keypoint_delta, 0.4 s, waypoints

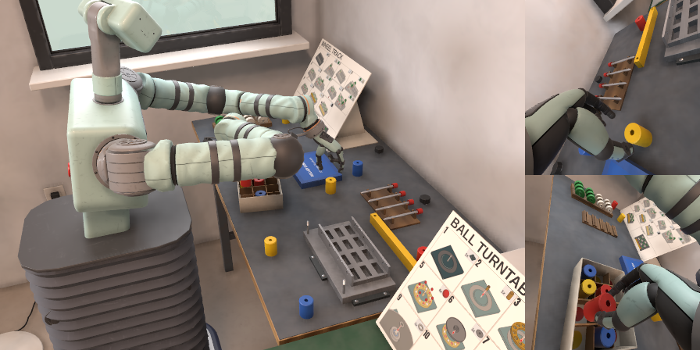R -93 764 1260, -8 100 -1, 48 5 88, 16, tips 13 19 104, 13 58 105, 6 38 53. L 156 785 1289, 0 100 1, -94 -1 35, 29, tips 13 -10 104, 12 -68 105, 5 -37 62. Base. Camera 1648, -3 53 85, 100 6 0

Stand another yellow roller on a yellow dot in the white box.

R497522505507501513494500487t500511498i501490497m500500500 L500531499506501497497500501t500497500i500503500m500500500 B500500500
